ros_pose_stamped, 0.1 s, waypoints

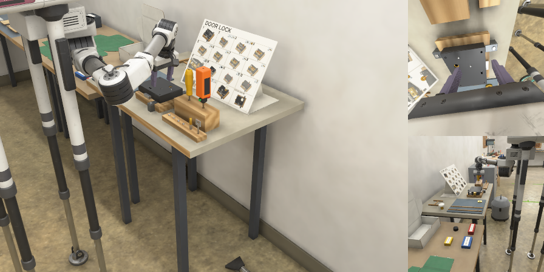R 498 -136 996, -2 23 -97, -99 -11 -1, 69. Base. Camera -352 -1497 1691, 53 68 -51, 79 -62 0
pose: {position: {x: 0.4984, y: -0.1356, z: 0.9962}, orientation: {x: -0.741, y: 0.661, z: 0.086, w: 0.082}}
gripper: {position: 0.0690}
base: {forward: 0.0000, left: 0.0000, turn_left: 0.000}

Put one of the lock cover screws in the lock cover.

pose: {position: {x: 0.4845, y: -0.1690, z: 1.0045}, orientation: {x: -0.784, y: 0.615, z: 0.066, w: 0.052}}
gripper: {position: 0.0471}
base: {forward: -0.0002, left: -0.0002, turn_left: 0.000}
